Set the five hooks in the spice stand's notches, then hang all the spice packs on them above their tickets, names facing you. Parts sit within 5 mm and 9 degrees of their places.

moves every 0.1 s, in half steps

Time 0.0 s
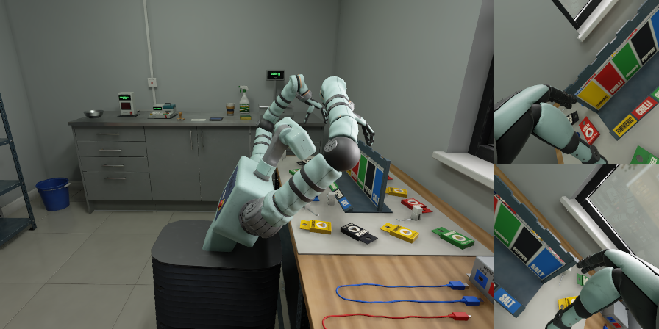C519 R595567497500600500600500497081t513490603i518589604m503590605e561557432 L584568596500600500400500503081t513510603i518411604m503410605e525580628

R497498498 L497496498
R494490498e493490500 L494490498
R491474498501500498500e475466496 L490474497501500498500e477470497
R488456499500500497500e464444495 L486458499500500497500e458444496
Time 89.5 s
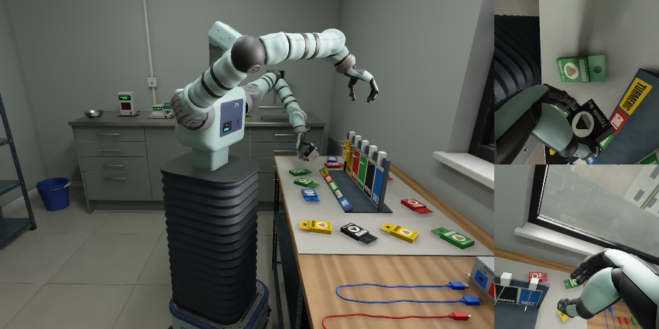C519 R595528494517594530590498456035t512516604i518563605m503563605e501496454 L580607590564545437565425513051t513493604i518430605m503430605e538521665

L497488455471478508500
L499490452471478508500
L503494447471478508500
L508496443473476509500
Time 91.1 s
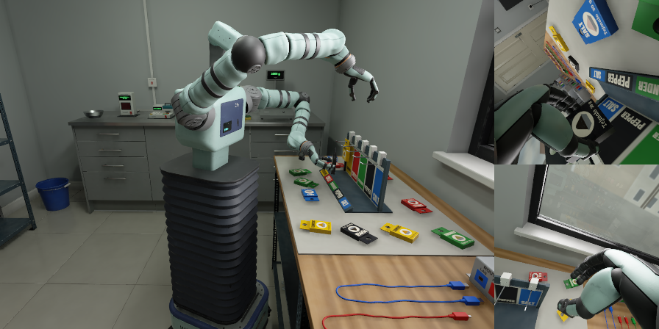C519 R595528494517594530590498456035t512516604i518563605m503563605e501496454 L592603540594525479525488596051t513493604i518430605m503430605e571547634

L520494435480468503500
L522496441484472501500
L525496454488478499500
L525496471491486498500
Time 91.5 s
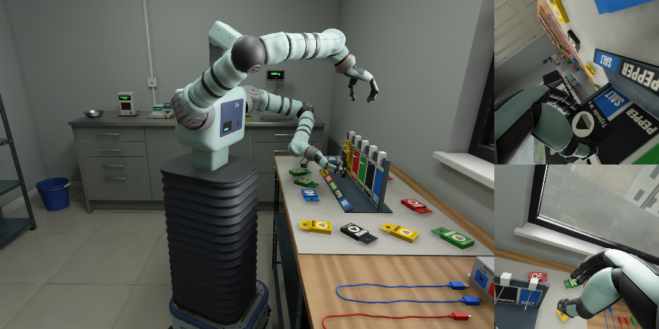C519 R595528493517594530590498456035t512516604i518563605m503563605e501496454 L598603530597525495506499600051t513493604i518430605m503430605e574559621

L519496485496494499500t499487499
L509496494498498499500
L501496498
hold
hold
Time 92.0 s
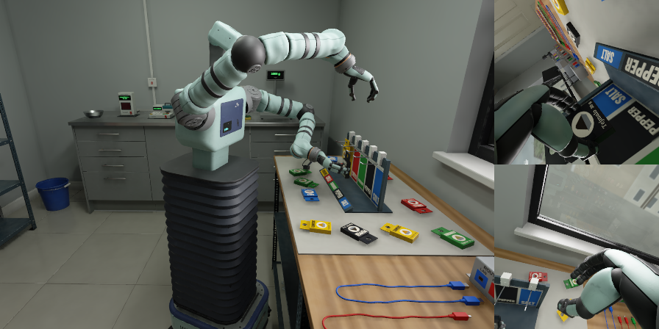C519 R595528493517594530590498456035t512516604i518563605m503563605e501496454 L600603528597524496504500600051t512493604i518430605m503430605e575560618

L501498498
L507498498
L511498499e504490495
L518498499498500499500e505488494
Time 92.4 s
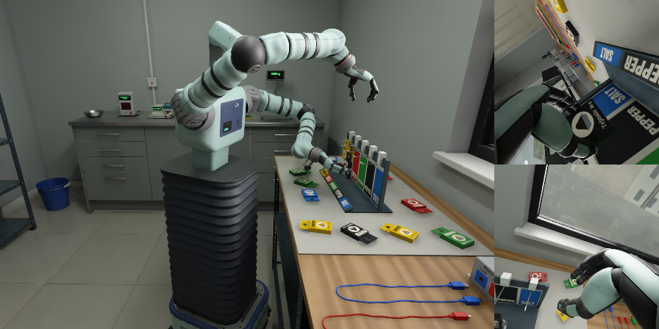C519 R595528493517594530590498456035t512516604i518563605m503563605e501496454 L602603528597524496504500600051t512493604i518430605m503430605e575559618

L524498498
L524500498
L528502499
L531502499t501488499
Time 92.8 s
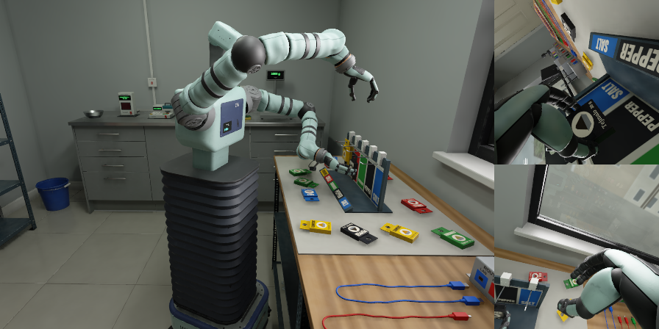C519 R595528493517594530590498456035t512516604i518563605m503563605e501496454 L608604528597524496504501600051t512493604i518430605m503430605e575558618

L533500500
L536498500
L534496498
L528498499
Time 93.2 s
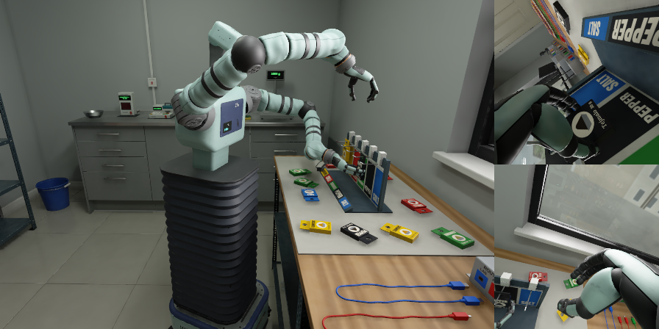C519 R595528493517594530590498456035t512516604i518563605m503563605e501496454 L616605528597524496504501600051t512493604i518430605m503430605e576557617

L517498501
L508498499t501490500i500506500m500504500
L503502500t500497500i500502500m500501500
L500504500t500501500i500499500m500499500
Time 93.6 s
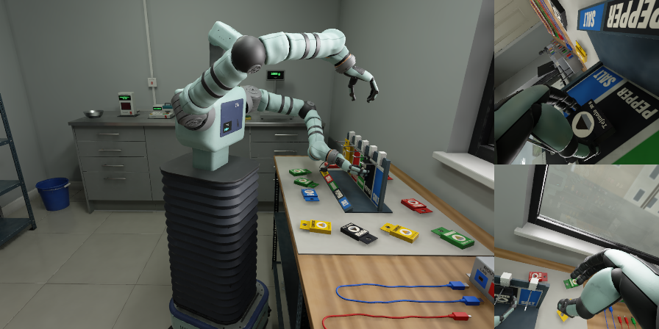C519 R595528493517594530590498456035t512516604i518563605m503563605e501496454 L619605528597524496504501600052t513494604i518430605m503430605e576557617

L497502500t500501500i500499500m500499500
Lt500501500i500498500m500498500
L497498500t500502500i500498500m500497500
Lt500505500i500493500m500494500
